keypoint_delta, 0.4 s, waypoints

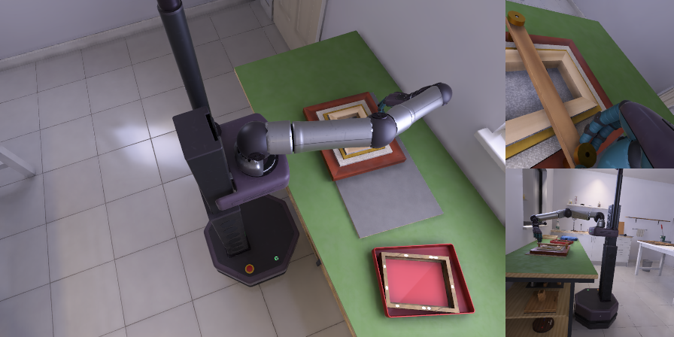R 502 1071 758, 0 100 -1, -74 0 67, 23, tips 15 26 124, 24 64 125, 6 63 125, -10 40 61, -21 40 55. Base. Camera 1989, -4 90 44, 100 4 0

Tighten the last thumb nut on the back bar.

R500500498464500503533499501t502518495i499492498m500492497r500501496l500501497 B500500500
